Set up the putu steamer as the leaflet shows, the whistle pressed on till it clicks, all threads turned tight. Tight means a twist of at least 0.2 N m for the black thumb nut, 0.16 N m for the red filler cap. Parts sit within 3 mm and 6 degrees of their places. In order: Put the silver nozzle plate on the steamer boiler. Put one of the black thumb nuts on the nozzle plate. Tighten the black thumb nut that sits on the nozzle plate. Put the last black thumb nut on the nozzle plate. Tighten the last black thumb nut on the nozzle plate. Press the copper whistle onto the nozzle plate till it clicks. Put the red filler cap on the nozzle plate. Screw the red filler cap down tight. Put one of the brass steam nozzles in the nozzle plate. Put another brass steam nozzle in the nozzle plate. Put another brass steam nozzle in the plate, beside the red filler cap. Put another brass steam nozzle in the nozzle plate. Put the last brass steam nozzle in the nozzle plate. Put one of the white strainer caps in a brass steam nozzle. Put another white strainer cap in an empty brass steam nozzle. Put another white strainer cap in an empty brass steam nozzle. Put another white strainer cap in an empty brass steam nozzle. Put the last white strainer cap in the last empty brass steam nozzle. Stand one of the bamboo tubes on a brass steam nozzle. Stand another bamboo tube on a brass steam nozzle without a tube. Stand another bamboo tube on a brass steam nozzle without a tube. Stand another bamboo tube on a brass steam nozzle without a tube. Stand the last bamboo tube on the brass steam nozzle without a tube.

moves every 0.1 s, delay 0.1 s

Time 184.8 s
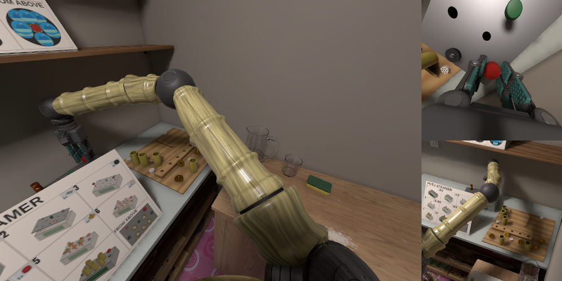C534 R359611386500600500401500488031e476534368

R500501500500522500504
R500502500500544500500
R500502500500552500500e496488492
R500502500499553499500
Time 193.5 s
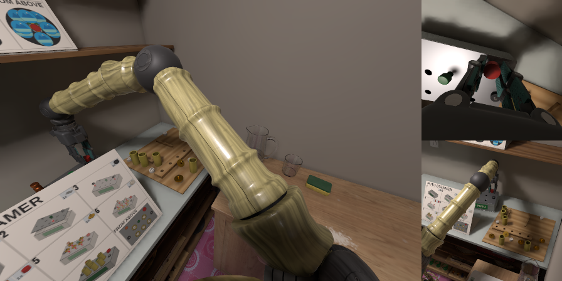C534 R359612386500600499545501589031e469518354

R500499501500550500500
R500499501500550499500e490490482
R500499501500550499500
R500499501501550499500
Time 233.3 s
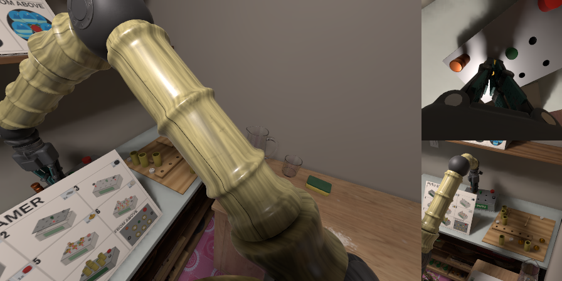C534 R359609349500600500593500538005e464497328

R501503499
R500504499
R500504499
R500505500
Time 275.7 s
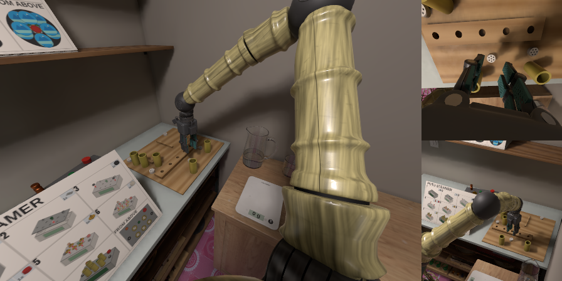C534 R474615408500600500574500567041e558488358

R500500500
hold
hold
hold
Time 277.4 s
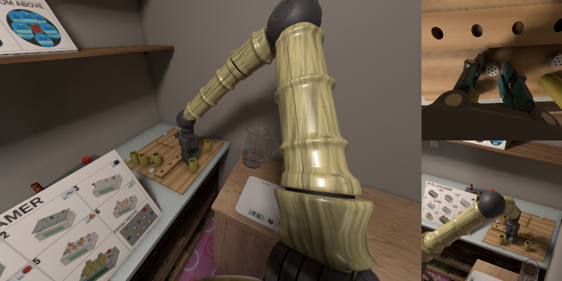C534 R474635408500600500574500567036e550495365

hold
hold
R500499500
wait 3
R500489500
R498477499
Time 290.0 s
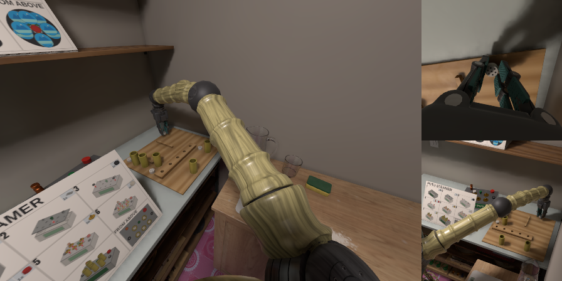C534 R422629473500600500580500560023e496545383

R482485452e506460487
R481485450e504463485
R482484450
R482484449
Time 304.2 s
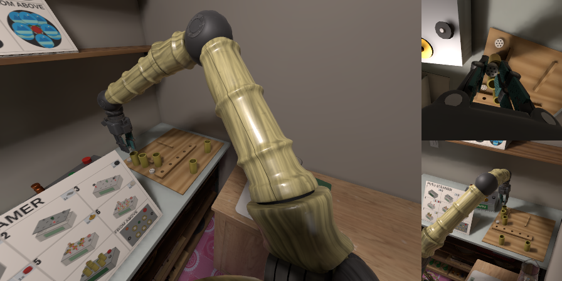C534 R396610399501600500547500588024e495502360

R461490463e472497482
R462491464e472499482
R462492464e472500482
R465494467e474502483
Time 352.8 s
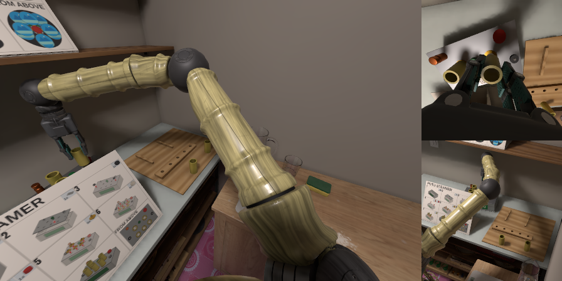C534 R367595372501600500580500560035e485521368

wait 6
R500500499
hold
hold
hold
R500501500
R500503500
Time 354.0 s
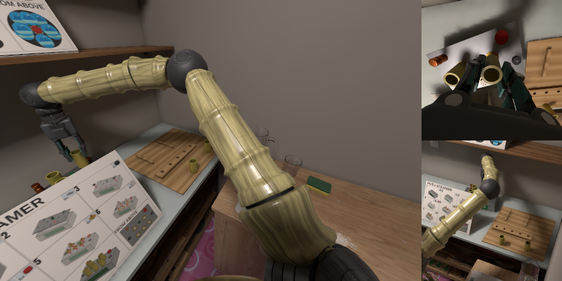C534 R367595372500600500580500560035e485522368

R500504500
R500505500
R500505500
R500505500
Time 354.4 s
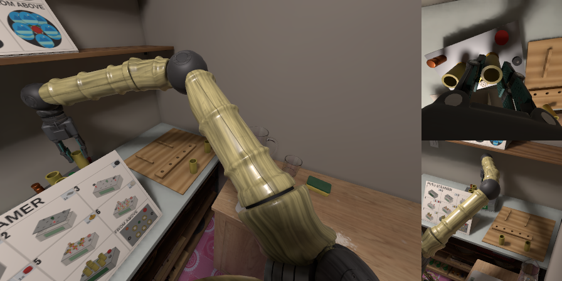C534 R367598372500600500580500560035e485522368

R500505500
R500505499
R500504499
R500504499
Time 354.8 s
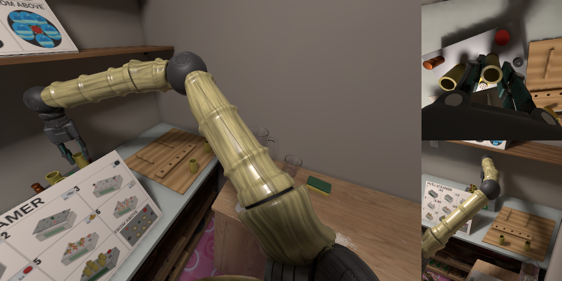C534 R367600372500600500580500560035e485523368

R500505500
R500505500
R500505500e503506504
R500505499e502505503
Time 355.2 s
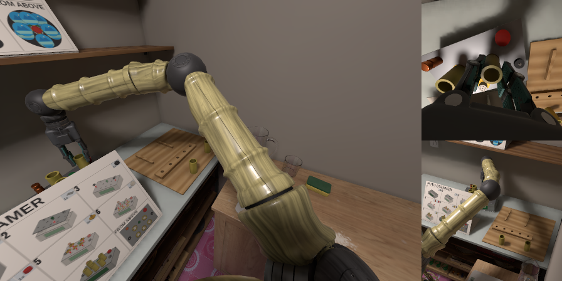C534 R367602372500600500580500560035e484524369

R500504500
R500502499
hold
hold
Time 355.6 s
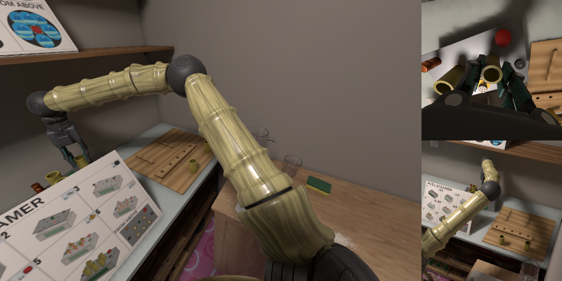C534 R367603373500600500580500560035e484525370

R500500500
hold
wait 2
R500500500500500500510
hold
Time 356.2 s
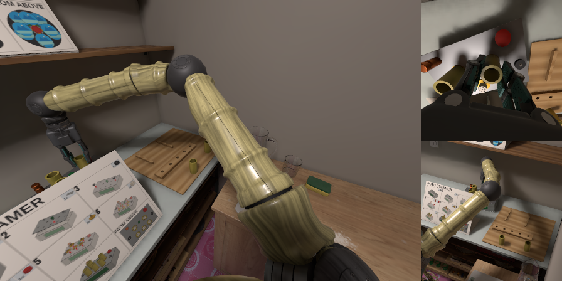C534 R367603372500600500580500560035e484525369

hold
hold
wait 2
R500494499
R500488499
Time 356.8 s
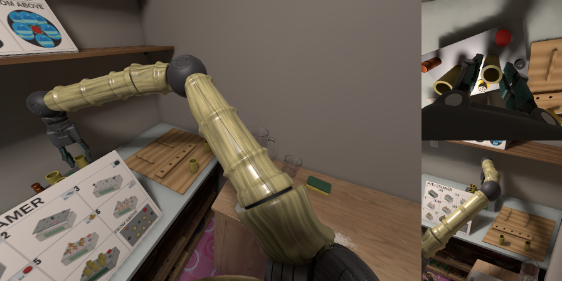C534 R367603372500600500580500560045e485524369

R500483499
R502481500500500500508
R510480502e513492502
R521484504
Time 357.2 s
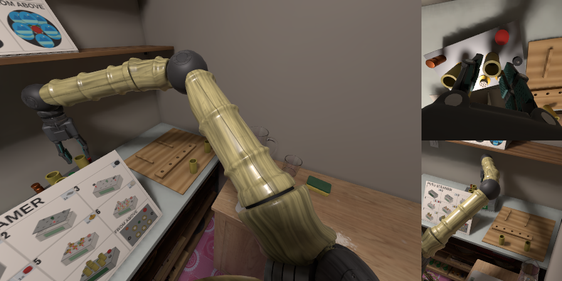C534 R368595372500600500580500560054e487521369

R536494506
R547502508e546492516
R552507508e550497518
R552508509e550497515
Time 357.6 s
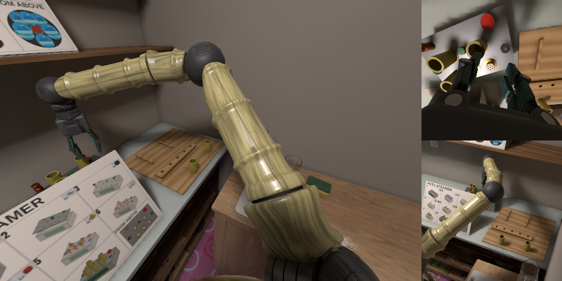C534 R382593375500600500580500560053e500518373

R552507508e550497512
R552507508e550499511
R552507509e549501509
R552508509e550502507
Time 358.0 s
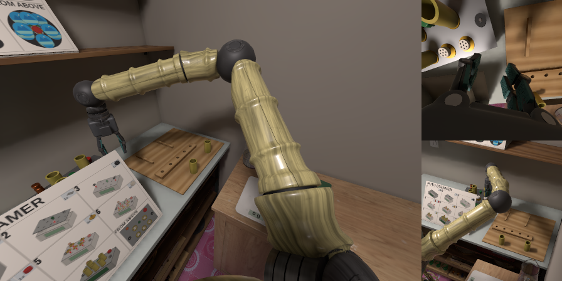C534 R405597379499600500580500561053e522516379

R552508508e550504506
R552507508e550506504
R552507508e550507502
R552508509e551509501
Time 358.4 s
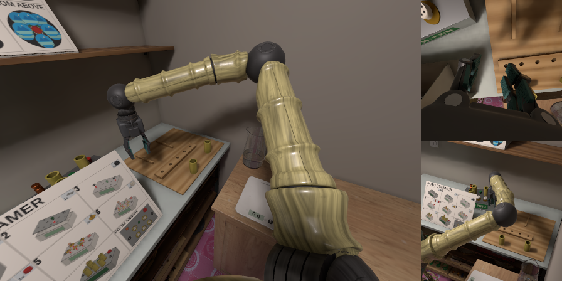C534 R431601383499600500580500561053e551519382

R552508509e551510499
R552508509e551512497
R552507508e551515496
R552507508e551517494
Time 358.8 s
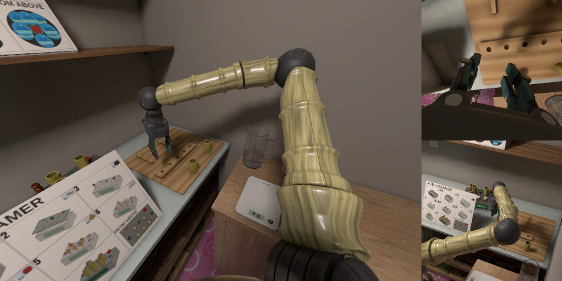C534 R451604386499600500580501560053e568523381

R551509508e551519492
R549511508e548521491
R538514507e537520493
R526517504
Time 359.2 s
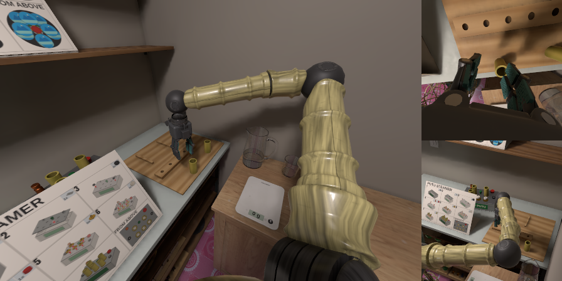C534 R475609390499600500580501560053e594534377

R512512502
hold
hold
hold
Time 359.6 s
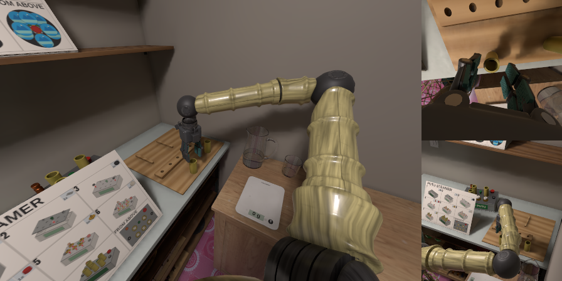C534 R480613391500600500580500561053e597536376

R500500500
hold
hold
hold
hold
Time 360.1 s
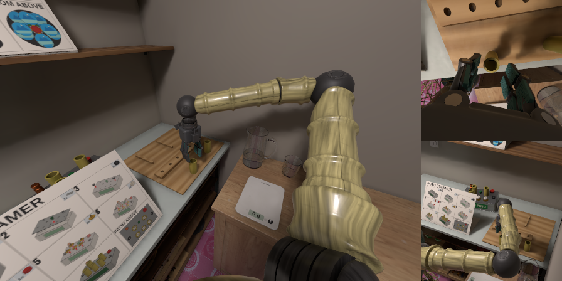C534 R480613391500600500580500561053e597536377

R500508499
R500516498
R500520499
R500520500
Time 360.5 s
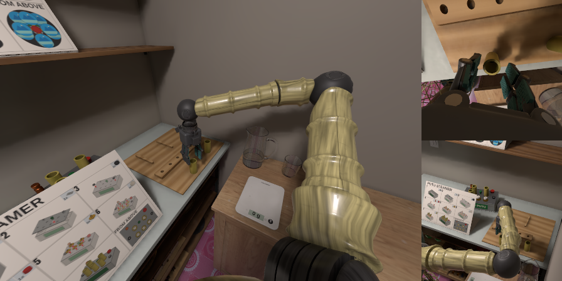C534 R480617391500600500580500560053e597537377

R500517499
R500511499e500508503
R500506499e501506502
R500502499
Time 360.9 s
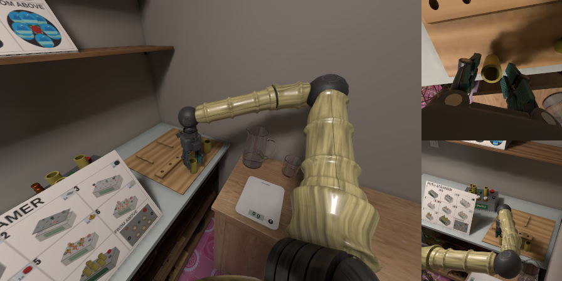C534 R480624391500600500580500560053e596540379

hold
R499499499500500500460
R500499500500500500460
R500500500500500500460
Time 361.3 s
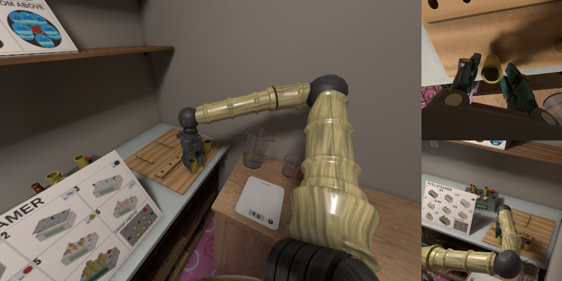C534 R480624391500600500580500560049e596539379

R500500499500500500461
R499500499
hold
hold
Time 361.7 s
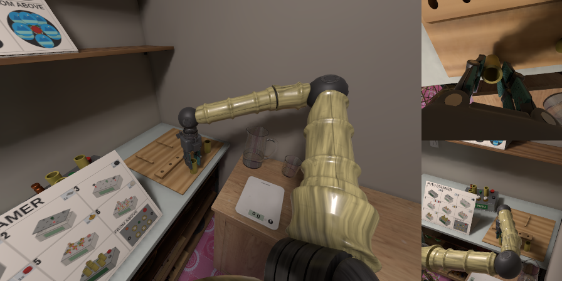C534 R480624391500600500580500561035e596539379

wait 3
R497490499500501500500
R492480498
R479476494501502500500
R466478490501504500500e468479505
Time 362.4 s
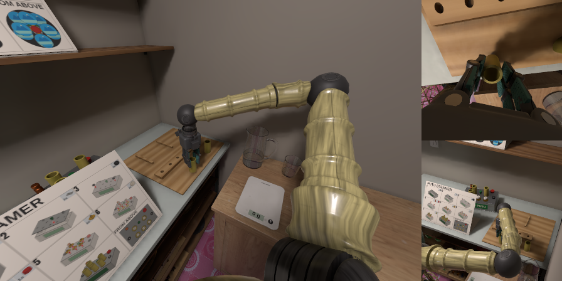C534 R477619390500600500580500559035e592535378

R457478488500505500500e460478506
R455477487499505500500e457477505
R456477487500505500500e457477503
R455477487500506501500e458478501
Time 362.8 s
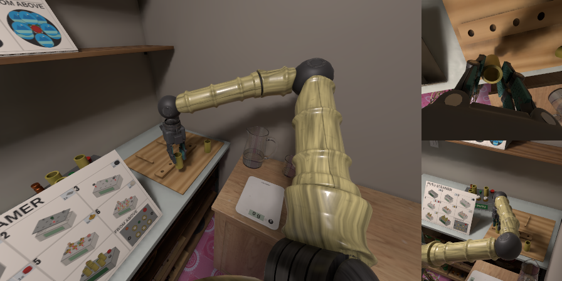C534 R462610385501600500584500554035e578527380

R455477487500506501500e458480499
R455477487500506500500e457481497
R455479486500506500500e456482496
R454481485500507501500e456483495
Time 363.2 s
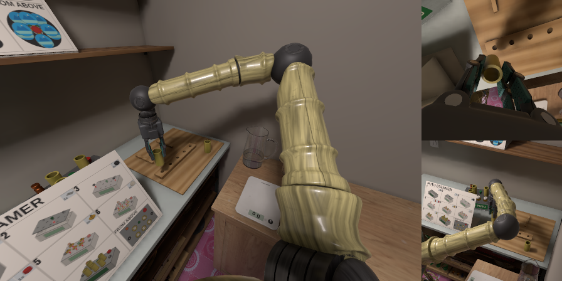C534 R439599379501600500589499545035e553515379

R453484484500507501500e455485494
R452487483500506501500e454488492
R452491482500506500500e453491491
R452494481501506500500e453493491
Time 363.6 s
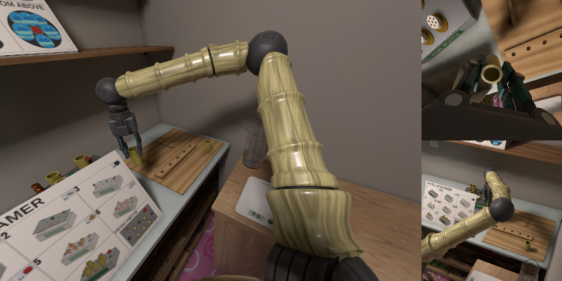C534 R421593373500600500593500537035e538511377

R452496481501506501500e453494490
R452498481500506501500e454496488
R453500480500505501500e454499487
R454501480500505501500e455501487
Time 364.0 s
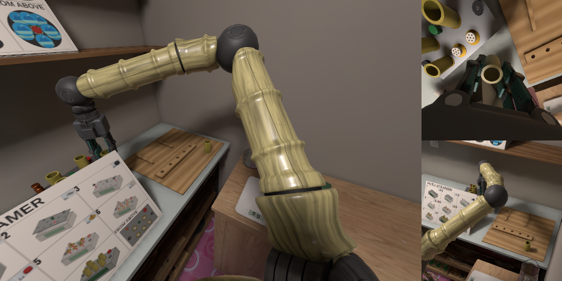C534 R400590365500600500596500528035e516508372

R458503482500504501500e459502487
R465506485500503500500e465504489
R478510491500502500500e477506494
R489512496e488505498
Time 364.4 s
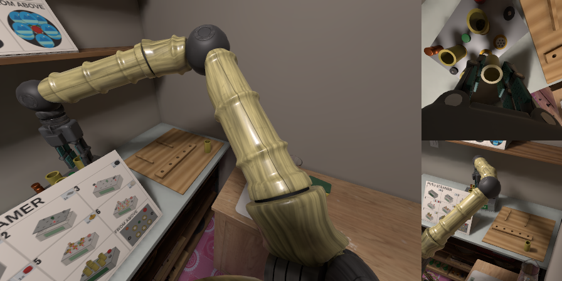C534 R380593356501600500598499522035e495510366

R497508499501501501500e497503500
hold
hold
hold
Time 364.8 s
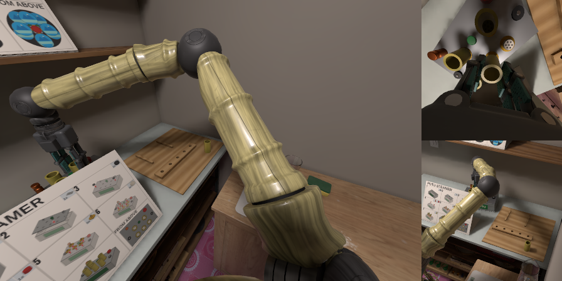C534 R378595355500600501598500521035e494510366

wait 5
R499500500
R499501500
R500503500
R500504500
